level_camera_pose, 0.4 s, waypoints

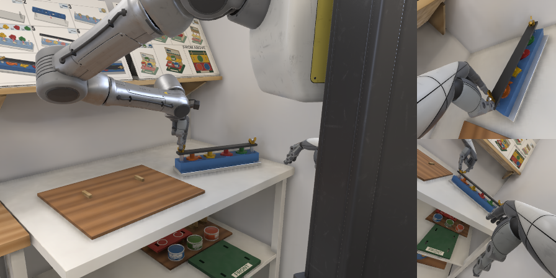R 302 354 965, -20 94 27, -56 -34 76, 104, tips 9 -10 133, 25 112 135, 7 113 135, -11 113 131. L -88 313 1099, -1 100 0, -14 0 -99, 8, tips 16 -35 134, 16 -70 135, 7 -47 74, -11 -45 66. Base. Camera 415, 0 25 97, 100 -2 0
R576588491480594527444466576104t500500500i500500500m500500500r500500500 L478578525499600500486500401008t500500500i500500500m500500500r500500500 B500500500

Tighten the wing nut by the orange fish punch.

R575588491480594527444467576104 L478577525500600500497500400027t497519501i500485501m500501504r500501504
